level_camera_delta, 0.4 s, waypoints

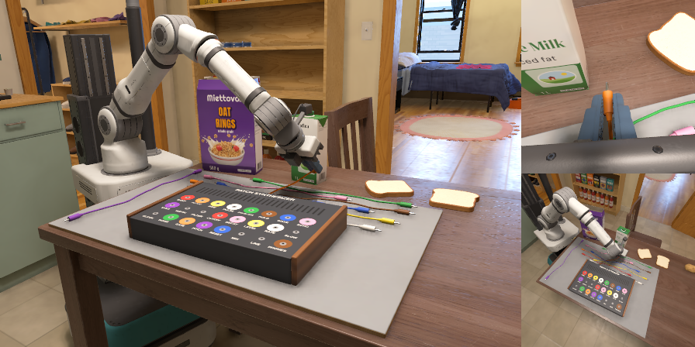R 136 322 1052, 50 72 48, 74 -6 -67, 10. Base. Camera 392, -1 30 95, 100 3 0

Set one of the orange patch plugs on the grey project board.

R484492456506547470490 B500500500
